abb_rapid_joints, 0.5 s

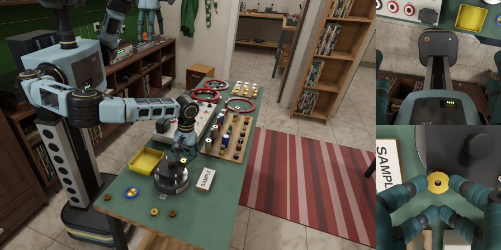R joints 94 29 -103 66 -83 81 45, 586 -190 106, 0 0 -100, -99 15 0, 18, tips 19 -17 130, 19 17 131, -19 6 128, -19 -6 128. L joints 154 -6 -128 47 -18 111 -46, 412 0 510, 0 0 -100, 0 -100 0, 112, tips 19 66 131, 19 -66 131, -19 -66 131, -19 66 131. Torso joints 675. Base. Camera 702 -811 680, -14 82 -56, 98 19 3
T_ROB_R: MoveAbsJ [93.7,28.6,-103.4,65.8,-82.6,80.7,44.8], vmax, fine, tool0;
T_ROB_R: g_MoveTo 17.8;
T_ROB_R: Set_thumb [18.7,-17.2,130.3];
T_ROB_R: Set_index [18.6,16.8,130.9];
T_ROB_R: Set_middle [-18.6,5.7,127.9];
T_ROB_R: Set_ring [-18.6,-5.8,127.9];
T_ROB_L: MoveAbsJ [153.9,-6.1,-127.5,47.1,-18.4,110.9,-46.0], vmax, fine, tool0;
T_ROB_L: g_MoveTo 111.7;
T_ROB_L: Set_thumb [18.6,66.1,131.0];
T_ROB_L: Set_index [18.6,-66.1,131.0];
T_ROB_L: Set_middle [-18.6,-66.1,131.0];
T_ROB_L: Set_ring [-18.6,66.1,131.0];
Set_torso [675.2];
Set_base [0.0,0.0,0.0];

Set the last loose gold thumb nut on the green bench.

T_ROB_R: MoveAbsJ [93.1,33.7,-101.2,73.7,-85.1,81.4,-15.6], vmax, fine, tool0;
T_ROB_R: g_MoveTo 2.8;
T_ROB_R: Set_thumb [18.9,-10.4,128.4];
T_ROB_R: Set_index [18.6,2.8,126.0];
T_ROB_R: Set_middle [-18.6,3.0,126.0];
T_ROB_R: Set_ring [-18.6,-3.1,126.1];
